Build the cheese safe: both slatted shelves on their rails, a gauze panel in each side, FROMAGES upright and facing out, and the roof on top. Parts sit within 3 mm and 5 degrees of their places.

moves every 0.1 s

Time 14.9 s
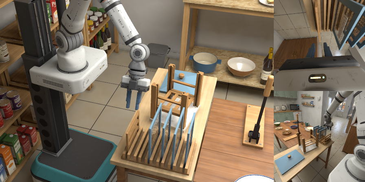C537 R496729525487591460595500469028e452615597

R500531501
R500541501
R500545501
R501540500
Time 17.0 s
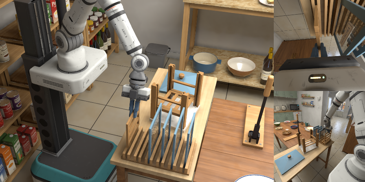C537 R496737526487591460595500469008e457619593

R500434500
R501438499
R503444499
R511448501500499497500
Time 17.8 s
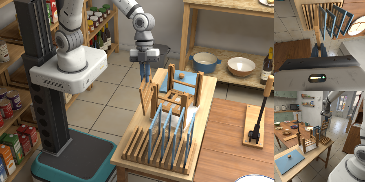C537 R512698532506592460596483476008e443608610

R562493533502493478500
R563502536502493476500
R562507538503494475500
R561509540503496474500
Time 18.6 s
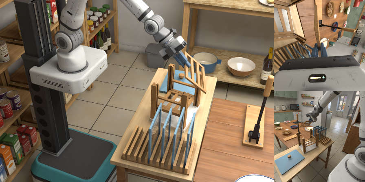C537 R558701562566568467565427479008e449608615

R522504523502503485500
R513503517501504490500
R511503515500504491500
R512503515500504490500
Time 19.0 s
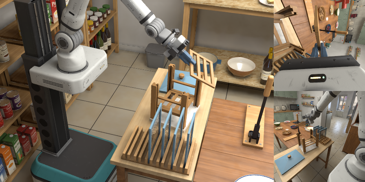C537 R564702569574558464552418476008e453610617

R512505519500506486500
R510507522500509483500
R502511523498512482500
R494512519497514483500
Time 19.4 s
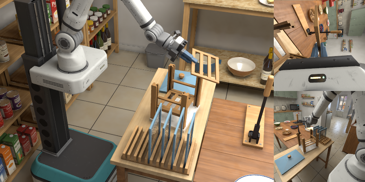C537 R566705577579540453529409472008e459612620

R483513515494515485500
R475513513492516487500
R467512511489516490500
R461511510487516492500
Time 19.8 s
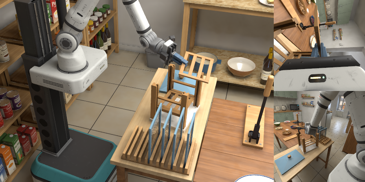C537 R555710582572520433508402479008e468616626

R457510509485515494500
R458513509485514495500
R467522507487510497500
R479531505491506498500
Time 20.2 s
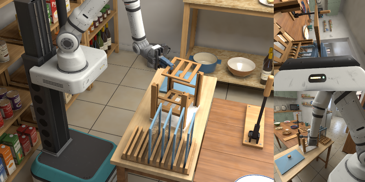C537 R540717586560502420500400498008e480624632

R490532502
R496525501498501500500
R499513500
R500505500
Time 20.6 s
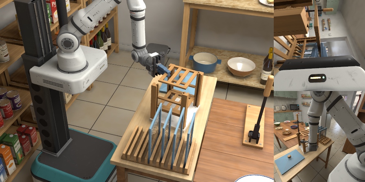C537 R539726586559500419500400501008e490634633

hold
hold
hold
R499503500
R498506500
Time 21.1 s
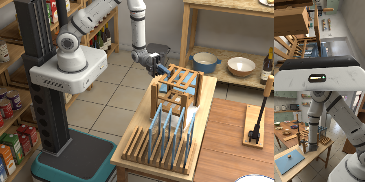C537 R538727586559500419500400500008e490634633

R499508500
R500510500
R500516500
R500523500
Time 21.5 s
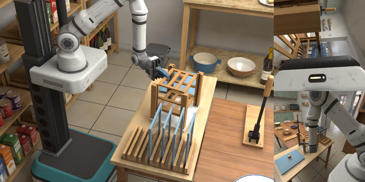C537 R538732586559500419500400500008e494638633

R500529500500500499500
R500531500
R500526500
R500518500
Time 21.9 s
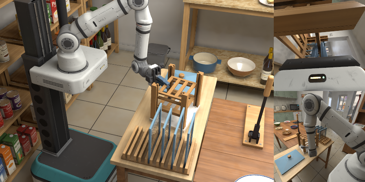C537 R538743586559499419499400500008e502650633

R499512500
R500509500501500500500
hold
R500501501
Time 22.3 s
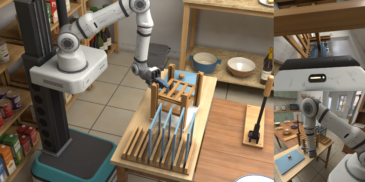C537 R538746586559500419499400500008e504653633

hold
hold
hold
R500500500500500500521
hold
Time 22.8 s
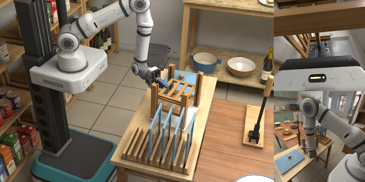C537 R538746587559500419500400500011e504653634

hold
hold
hold
hold
R497500503501500501500
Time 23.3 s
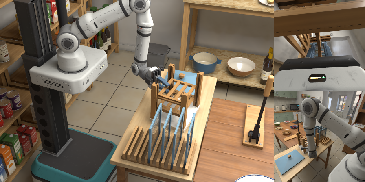C537 R538746587559500419500400500029e504653634

R493500508503500502500
R488498517506500504500
R481497525509500506500
R481492527509500507500
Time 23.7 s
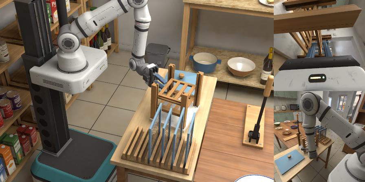C537 R534746592559509420505400492029e500648639

R486485520506500505500
R496473510504500503500
R504460503504500502500
R513452499506499502500
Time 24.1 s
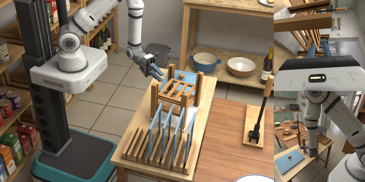C537 R531736598558518421510402485029e488633643

R522452496509497502500
R535461493512494503500
R546473491515491504500
R553484489516488505500
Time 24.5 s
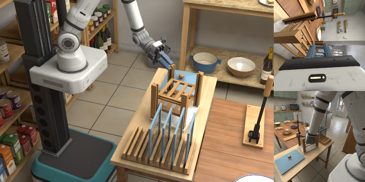C537 R544721596563533429516406471029e469616635

R555493485515486506500
R551497481514485508500
R545499477512485509500
R536497472510485510500
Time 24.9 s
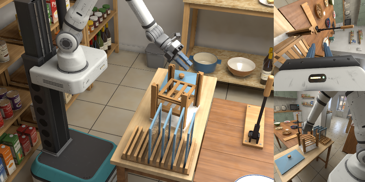C537 R564718589570551450532415457029e466615626

R527497468509484512500
R516497470506487511500
R506498479504492508500
R501500489502496505500
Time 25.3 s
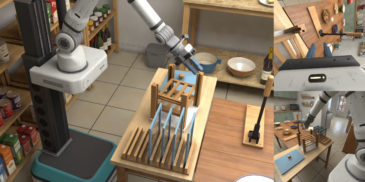C537 R572717577569565468551425457029e466616617

R500500492501497503500
R499500491501497503500
R499500490501497503500
R499500490501497503500
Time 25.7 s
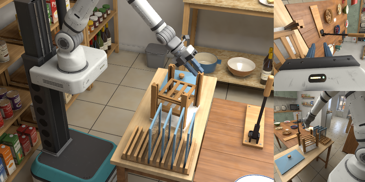C537 R572717574567569472556428458029e466616614

R501500491501497503500
R502498492501497503500
R499499490501497504500
R490499475501495509500
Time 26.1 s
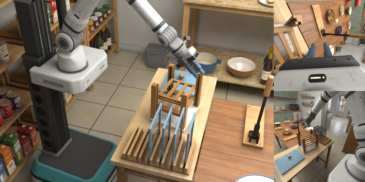C537 R572717570565572476561432460029e466617612

R481500458502492516500
R471501446503491520500
R463503445504491521500
R456502447504493520500
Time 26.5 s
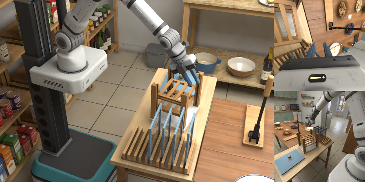C537 R562718551548587486580450466029e465619602

R451501450504494520500
R447501453504496520500
R445501456504497520500
R445502459504499519500
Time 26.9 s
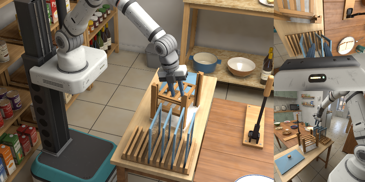C537 R541718532523597494592476470029e463623592

R446505463504500518500
R454515472504500515500
R466524481503500511500
R481527490502500507500
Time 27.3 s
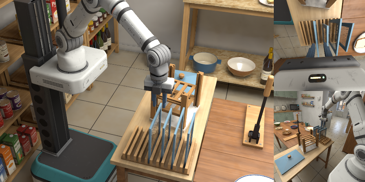C537 R522723520503600499595497469029e462628583

R492523496
R498513499
hold
R500500500
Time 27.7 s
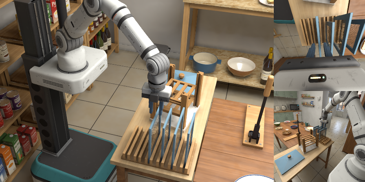C537 R520729519500600500595500469029e463630581

hold
hold
R500510501
R500521502500500501500
R500527502
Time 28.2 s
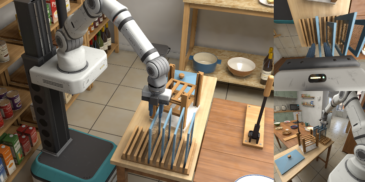C537 R520735519499600500595501469029e464631580

R501523501
R500514500
hold
hold
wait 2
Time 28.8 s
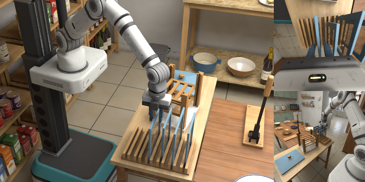C537 R520740519499600500595501469029e466634578

R500500500500500500471
hold
hold
hold
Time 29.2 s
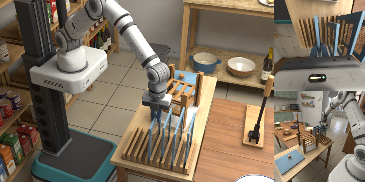C537 R520740519499600500595501469009e466634578

hold
hold
R500498500
R500491500
R500481500
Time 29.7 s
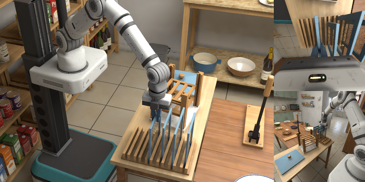C537 R521739519499600500595501469008e466633578

R500464500
R500449502
R501439509
R502437517500501500500
